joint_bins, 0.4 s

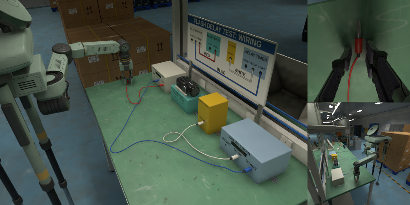R joints -82 103 101 79 77 82 -75, 661 423 20, 0 4 -100, 98 -17 0, 27. Torso joints 613. Base. Camera 317 -956 720, 30 79 -53, 92 -39 -7

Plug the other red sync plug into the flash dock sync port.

128 128 128 128 128 128 128 0 128 128 128 128
